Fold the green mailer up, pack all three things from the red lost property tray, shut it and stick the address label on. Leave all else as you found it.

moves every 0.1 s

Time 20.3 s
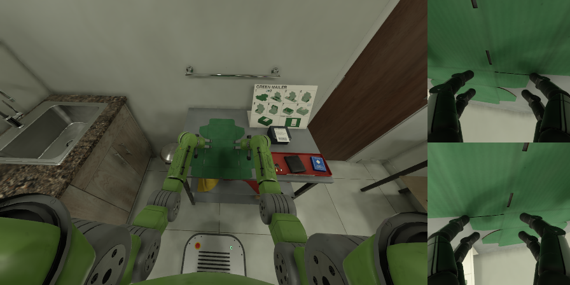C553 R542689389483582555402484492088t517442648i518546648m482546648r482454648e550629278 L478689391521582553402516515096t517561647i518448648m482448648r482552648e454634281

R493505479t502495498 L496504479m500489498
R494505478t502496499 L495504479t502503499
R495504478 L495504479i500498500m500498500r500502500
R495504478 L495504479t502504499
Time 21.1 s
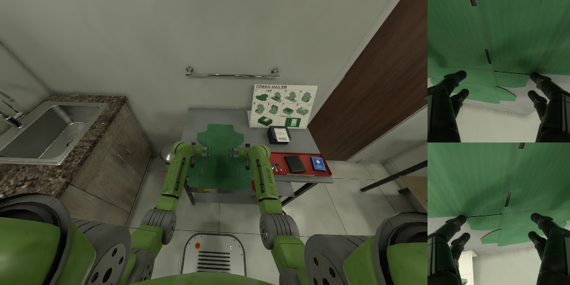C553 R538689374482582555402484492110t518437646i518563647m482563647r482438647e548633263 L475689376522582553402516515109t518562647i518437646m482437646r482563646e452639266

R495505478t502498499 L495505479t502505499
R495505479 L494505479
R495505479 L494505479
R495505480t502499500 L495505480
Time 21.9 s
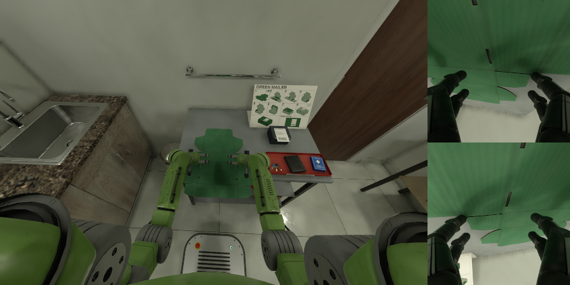C553 R536689363482582555402484492109t519437646i518563647m482563647r482438647e548634252 L472689366522582553402516515110t519563646i518437646m482437646r482563646e450640256

R499503498t502495500i500503500m500503500r500497500 L499503499t501507499i500498500m500498500r500502500
R498491503t502489500i500508500m500508500r500491500 L499490505t501513499i500492500m500492500r500508500
R495480506499499501500t502488500i500510500m500510500r500489500 L497477512499499499500t501519496i500487499m500487499r500513499
R482477494501494499500 L486473519499496500500t500518493i500484495m500484495r500516495
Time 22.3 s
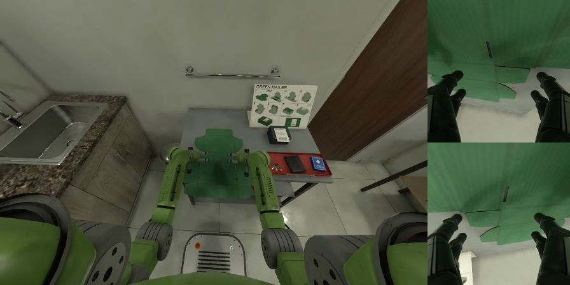C553 R535686364482582554402484491126t520428646i518571647m482571647r482429647e548633253 L472685368522582553402516515126t520576645i518428646m482428646r482572646e451639258

R468484474502488497500t499498500i500503500m500503500 L473481519497493501500t499513492i500484492m500484492r500516492
R459492462502484495500t498500500 L464487518496490502500t499513491i500483489m500483489r500517489
R455495463503483494500 L462489518496490503500t499514489i500481488m500481488r500519488
R454499466505484494500 L462490520496490503500t500512489i500484489m500484489r500516489
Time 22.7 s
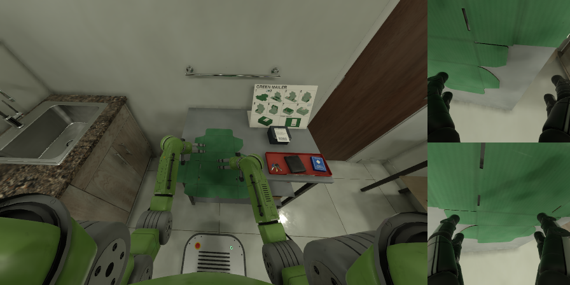C553 R520681352477582553404491472126t519425646i518574647m482574647r482426647e548632244 L459679376514585551401515502126t519594634i518408635m482408635r482592635e450636267

R454504470507485494500 L463492522496490503500t500507493i500490493m500490493r500510493
R456514473510486494500 L470499527497489501500
R462523478511488495500 L478507532500489500500
R477527486509493497500 L482511535501489499500
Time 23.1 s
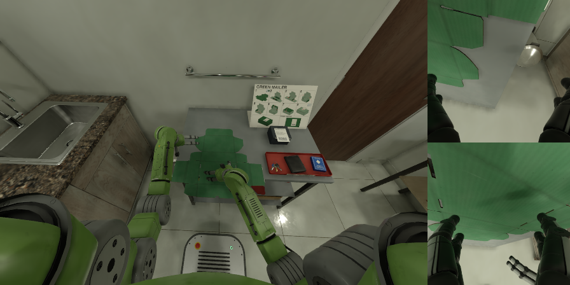C553 R503686342474577558411504454126t518425646i518574647m482574647r482426647e551634235 L446679386506587548402513487126t519601627i518398629m482398629r482602629e447632279

R491524495506497499500 L483512536502489499500
R499516498506499500500 L484511536502488499500
R501509497508500500500 L484512536502488500500
R502508496509500499500t500502501 L484512536502488499500
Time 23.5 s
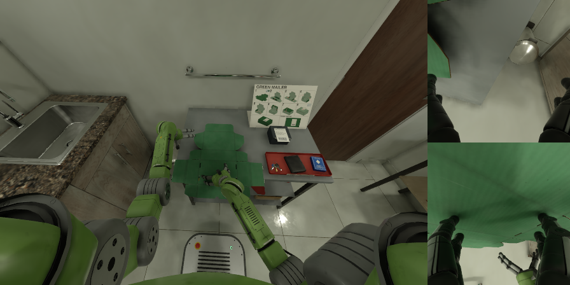C553 R500691341473571565412509453126t518425646i518575646m482574647r482426647e553636233 L438684402499587550405515472126t519601627i518398629m482398629r482602629e445627294

R502508497509500499500t501502501 L486512534502489499500
R502508497509500498500 L491507522
R501508497509500498500i500498501 L499503510501497500500
L512502511
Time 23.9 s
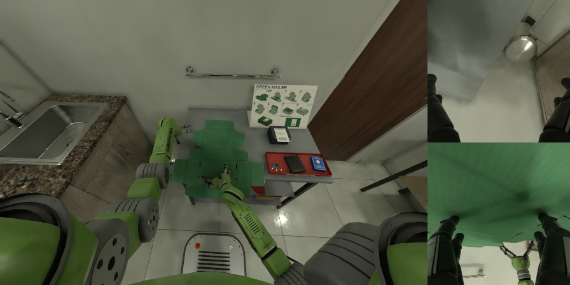C553 R500691340473562573412516454126t518425646i518575646m482574647r482426647e555637229 L434687411495586551409517462126t519601627i518398629m482398629r482602629e444620304

R501508499503500499500t502503501 L523503518
Rt502504502i500498501 L531502517501498497500
R502508500500500499500 L535502510501496494500
Rt502505502 L537499505501495494500
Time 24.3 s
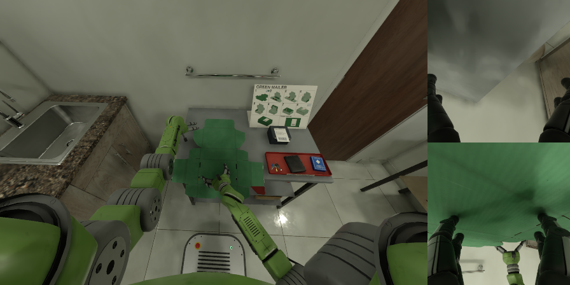C553 R499690340472560575413516454126t518424646i518575646m482574647r482426647e556637229 L445688417496586551411520460126t519601627i518398629m482398629r482602629e448615311

L537496504500497495500
Ri500497501 L532495504
R502509500499500499500t501506502 L525496503500500499500
R502509501495501499500i500497502 L514497502
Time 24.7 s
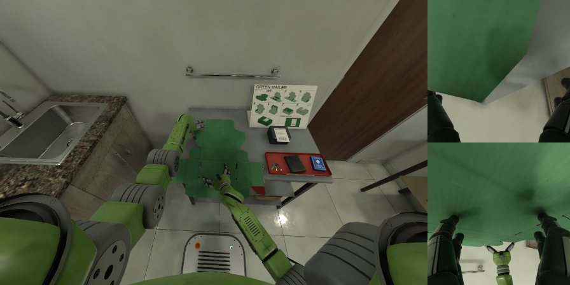C553 R499690340472561575413516454126t519424646i518575646m482574647r482426647e555637229 L458687419498586552413524457126t519601627i518398629m482398629r482602629e454612313

R502509502491501499500
R502510503488500499500t502506502i500496502
R501510503487500500500t502506502
R501511503487500500500 Li500499499
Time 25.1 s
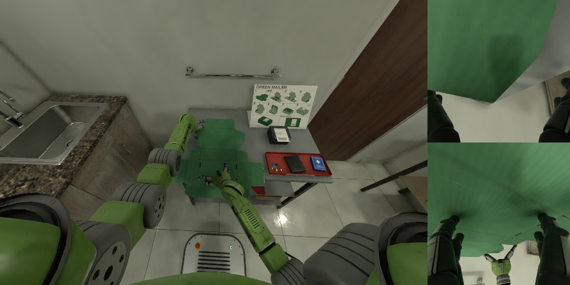C553 R500691341473570566412510453126t518425646i518575647m482574647r482426647e553636233 L460686420498586552413524457126t519601627i518398629m482398629r482602629e455612313

R501511502487500500500t502507502
R502511502487500500500i500496501
R502511501488500501500t503508503i500495501 Li500498499
R501511500492499501500
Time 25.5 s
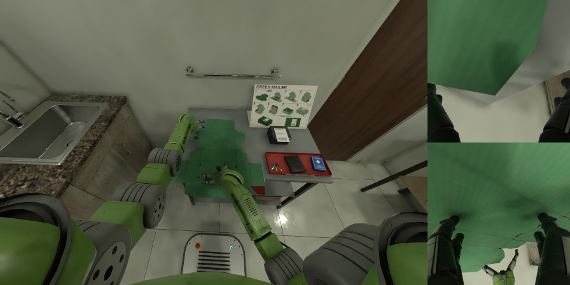C553 R500691342473580554412503452126t518425646i518576646m482574647r482426647e549635239 L460686419498586552413524457126t519601627i518399629m482398629r482602629e455612313

Li500498498
R502510498498500501500t502508503i500494503 Li500498498
hold
Rt502509503i500493503 Li500497497
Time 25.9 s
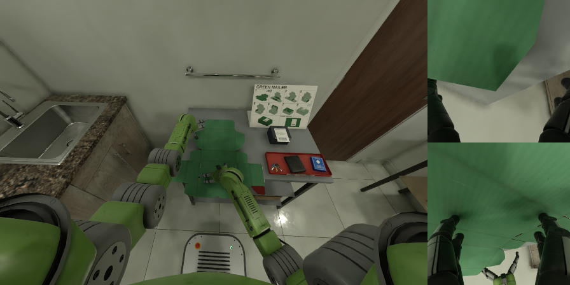C553 R500691342474582552412502452126t518425646i518576646m482574647r482426647e549635240 L460686419498586552413524457126t519601627i518399630m482398629r482602629e455612313

L500497498i500497497
Ri500492503 L500485492499504499500
R501511497 L499472484497508498500i500496497
L498464479496510498500i500497497
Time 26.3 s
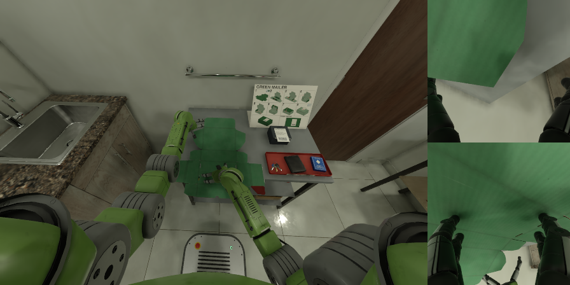C553 R500691342474581552412502452126t518425646i518576646m482574647r482426647e549635240 L459679415503587550411525462126t519601627i518397628m482398629r482602629e454615309

Rt502509503i500491503 L498463477496510498500
Ri500491503 L499464476496510498500e493505484
L499467474495510498500e493504489
Ri500490504 L499471473494511498500i500497497e493500490
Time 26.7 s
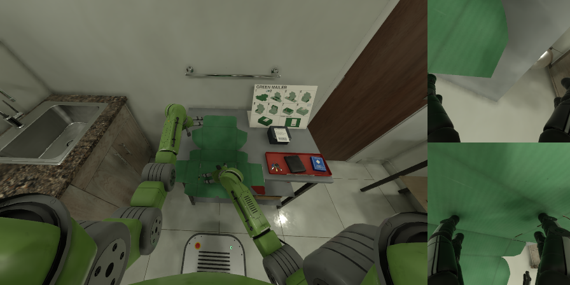C553 R500692342474581552412502452126t518425646i518575646m482574647r482426647e549635240 L459665405511589544407525473126t519601627i518398629m482398629r482602629e451618302

Rt502510504 L499474471493512498500
L500477469492513498500
L501480468491514498500
Ri500490503 L501482467489515498500
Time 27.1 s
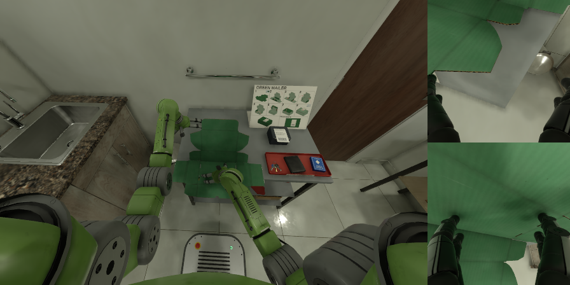C553 R500692343474581552412502452126t518425647i518575646m482574647r482426647e549635241 L459656392520592532404525488126t519601627i518398629m482398629r482602629e449617298

Rt502511503i500489503 L500484466487515498500
L500486464485515500500
L500488465484515501500i500496496
L500494468484515502500
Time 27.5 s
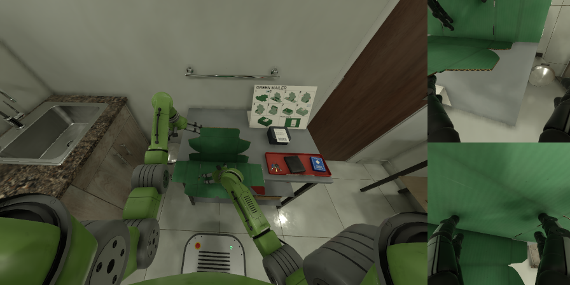C553 R500692343473581552412502452126t518425646i518575646m482574647r482426647e549635241 L459651378525596510403524503126t519601627i518398629m482398629r482602629e447611297

Ri500488504 L499503474486514502500
Rt503512504 L500520481490511502500
Ri500487505 L500536487494508502500
L501545493497505502500
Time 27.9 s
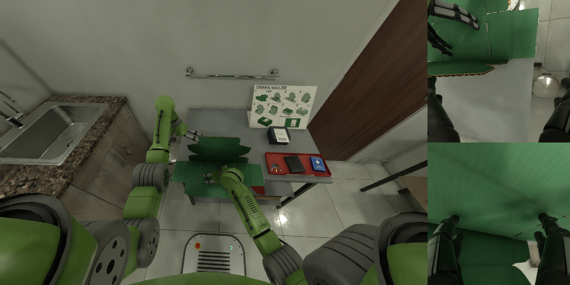C553 R500692343473581551412501452126t519425646i518576646m482574647r482426647e548635241 L459660370522597495404523513126t519601627i518398629m482398629r482602629e448610298

L501546497500504502500i500495496
Rt502512504 L500546500502503501500
Ri500486505 L499547500503502502500i500497497
L499546500503501503500
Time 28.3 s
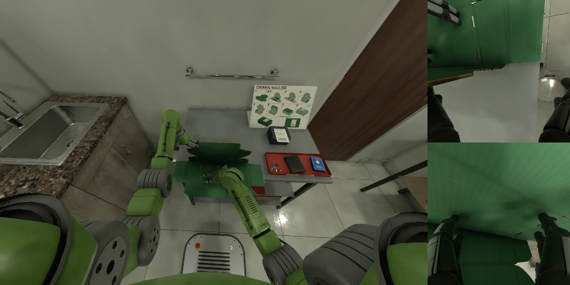C553 R500692342472581551412501452126t519425647i518575646m482574647r482426647e548635241 L459679370520598495404521517126t519601627i518394626m482398629r482602629e448619297

R501511497499500500500t501513504 L499543499503501505500i500501501
Ri500485505 L499529497503502506500i500501500
L500514495503503506500
Rt501513503 L500506492502503505500i500502501
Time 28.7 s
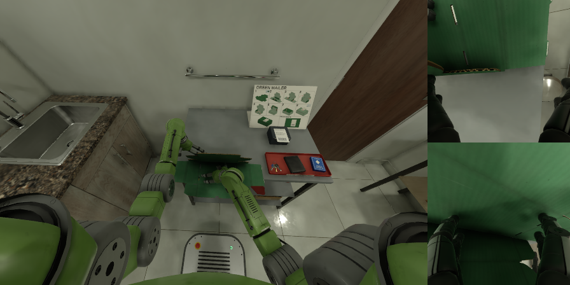C553 R500692342472581551412500452126t519425647i518575646m482574647r482426647e548635241 L459689369514599497403514520126t519601627i518398629m482398629r482602629e450624295

L499505490501502505500
Ri500484505 L499504492
L499503499501500502500
Rt502512504 L497503516501498500500
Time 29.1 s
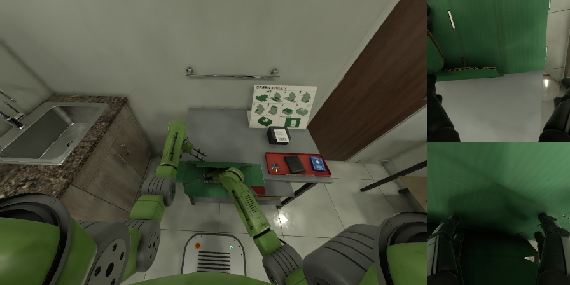C553 R500692343472581551412500452126t518427646i518575646m482574647r482426647e548635241 L459690368511599497403511520126t519601627i518399629m482398629r482602629e450625292

Ri500484505 L493504531501495499500i500498498
L483503533504492504500
L472502524506490510500i500497497
Rt502511504i500484505 L464499506507491513500
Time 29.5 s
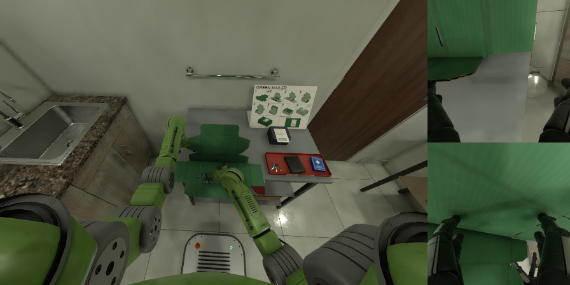C553 R500692342472582551412500452126t518427647i518575646m482574647r482426647e549635240 L450691379503600502400503509126t519601627i518399630m482398629r482602629e449621300

Ri500483505 L462494491507492512500
Rt502510503 L472494472505495510500
L486494461504498508500i500496496e501527454
Rt502510503 L498497456i500495496e503524453
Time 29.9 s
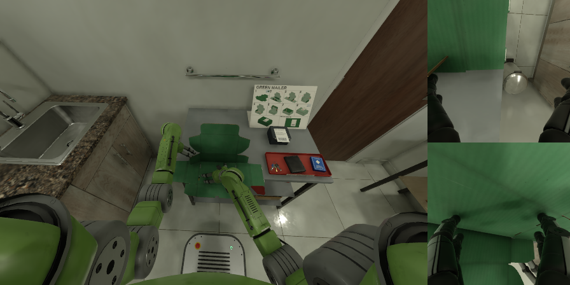C553 R500692343472581551412500452126t518426647i518574647m482574647r482426647e549634241 L441688367490599509401490503126t519601627i518400630m482398629r482602629e449628287

Rt502510503e500503499 L504499459e503516459
L511500469i500495496
L519501478i500497497
Rt502509503 L528500488
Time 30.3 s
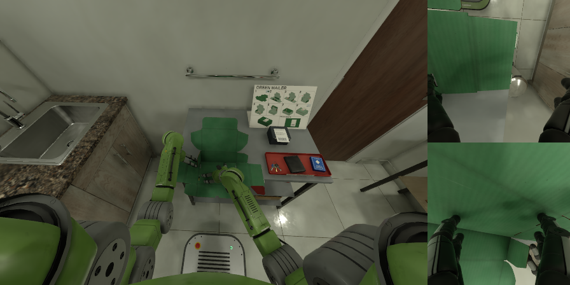C553 R500692343472581551413500452126t518426647i518574647m482574647r482426647e549635241 L446689356490599510401489503126t519601627i518396627m482399629r482602629e450634274

L533500494
L524501497i500500499
Li500500501
Lm500498498
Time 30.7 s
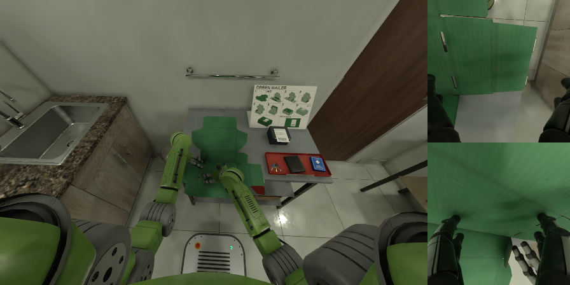C553 R500692343472581551412500452126t518426647i518574647m482574647r482426647e548635241 L454689354490599509401489503126t519601627i518396628m482399630r482602629e452634273

L500500501m500497498
Rt502508503 L500500501500500500500i500502501
hold
hold
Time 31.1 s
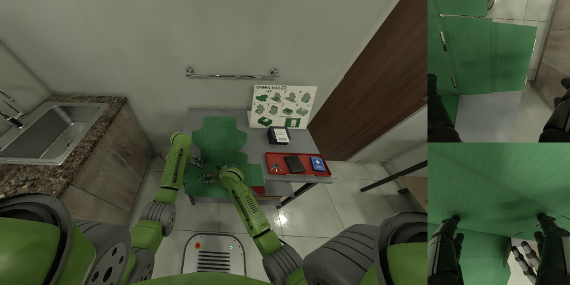C553 R500692343472581551413500452126t518426647i518574647m482574647r482426647e549635241 L454689354490599509401489503126t519601627i518398629m482397629r482602629e452634273

L476498498
Rt502508502 L452497493499500500500
L445498482493500496500
R502509498t502507502 L452501472487500493500m500501500
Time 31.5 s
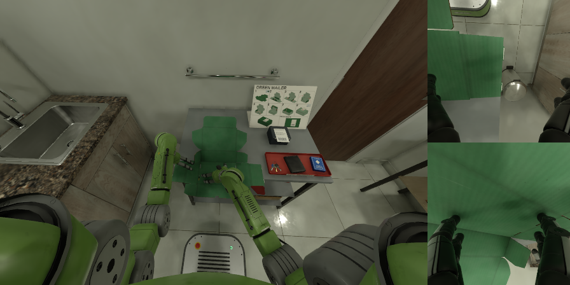C553 R500692343472581551413500451126t518426647i518574647m482574647r482426647e549635241 L437688349494600504400494504126t519601627i518398629m482397628r482602629e448634271

R503498496i500484504 L462503464482499491500
R504486496498502499500 L470506458480499490500
R507483503494509498500i500489503 L481510452482498487500
R511485511488516497500t499496499i500506499 L490516445485497484500
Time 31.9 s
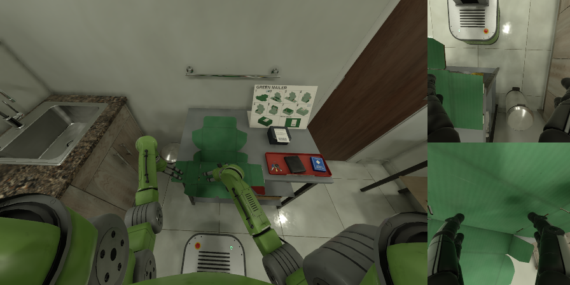C553 R502688342477585548409499459110t520433649i518559651m482574647r482426647e548634240 L427691330511597480401511501126t519601627i518398629m482399630r482602629e443630270

R513491513485520496500t498494498i500513497 L496521442486495483500
R513494512484522496500t498494498i500513496 L499525446487495482500
R511498510484522496500t499497499 L504533455489494478500
R509500508484521496500 L510541465492492475500
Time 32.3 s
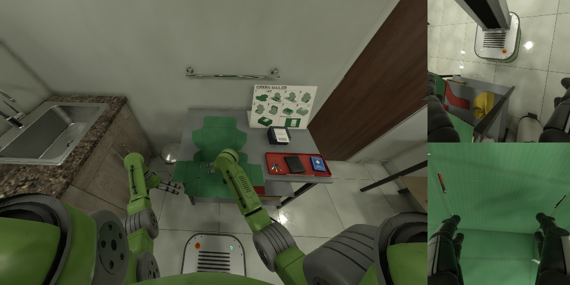C553 R507686347494595532401498488126t518426647i518573647m482574647r482426647e542630255 L428703310540586467408539490126t519601627i518398629m482399630r482602629e440631265

R506507506487518497500 L515549473495490474500
R503514503490513498500i500501500 L520551479496490476500
R502523500495507498500 L529537486498493484500e496517502
R502525499 L537517492e512512490
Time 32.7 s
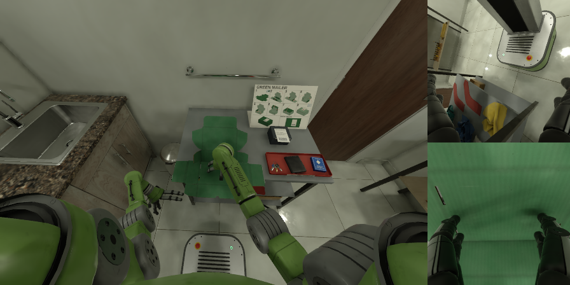C553 R509693347501598521400501504126t518426647i518575646m482574647r482426647e539626263 L439718303566568469425563478126t519601627i518398629m482399630r482602629e435636267

R502518497500500500500 L544505495e522508481
R503510496 L545500496500500501500e520504483
Ri500497501 L546498495495500498500
Rt502501500 L542495495491500497500
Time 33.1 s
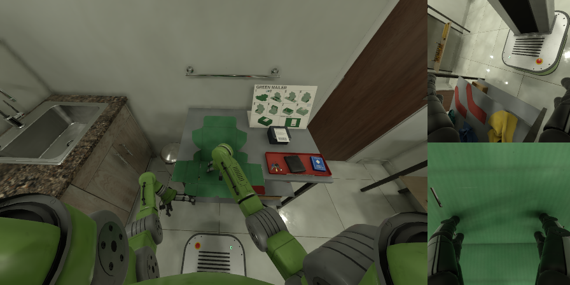C553 R508693349501598521400501504126t517425646i518577646m482574647r482426647e538628266 L457719302567567466426562475126t519601627i518398629m482399630r482602629e442638262

Ri500496501 L527484498494501498500
Rt502502501i500495502 L509473503500502500500
L499467508506502504500
Ri500494503 L497466514510503507500
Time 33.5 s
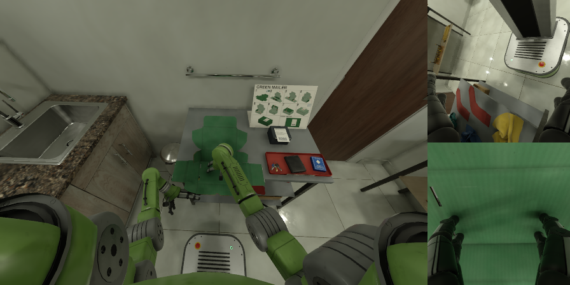C553 R508693349501598521400500504126t518425646i518576645m482574647r482426647e538627265 L461709303563569466423559478126t519601627i518398629m482404633r482602629e445635259

Rt501503501 L495465521512503511500m500493495
Ri500493503 L494466526513503515500m500491493
L494468530515502519500m500490492
Rt501504501 L495472532516501522500m500491492
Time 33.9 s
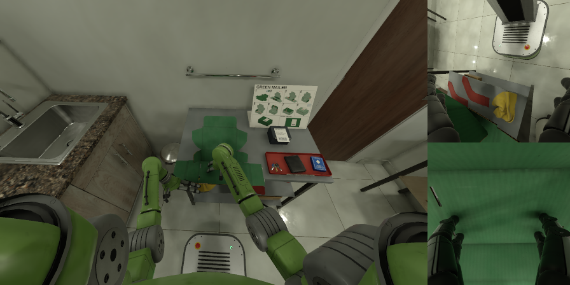C553 R508693349501598521400500504126t518425646i518576646m482574647r482426647e538627266 L457696313543588478410542491126t519601627i518398629m482400631r482602629e448631254

Ri500492503 L496476533516501521500m500491492
Rt502504502 L497481534515502519500m500493493
Ri500491503 L498491537511504514500m500495494
Rt502505502i500490503 L499499537508505510500
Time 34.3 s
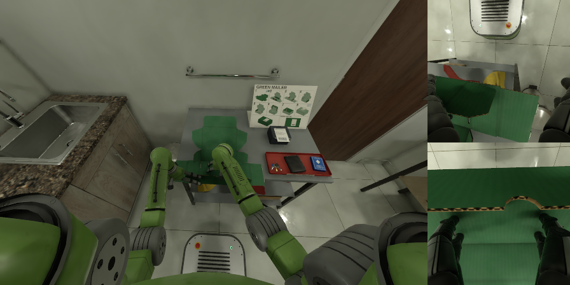C553 R508693349501598521400500504126t518425646i518577645m482574647r482426647e538627266 L455691328520598494402520502126t519601627i518398629m482395627r482602629e449631254

L500502525504503505500m500498497
Ri500489504 L500500507501500502500m500499497
L499497478494497502500m500499496
Rt501506502 L495494457487495503500m500500496
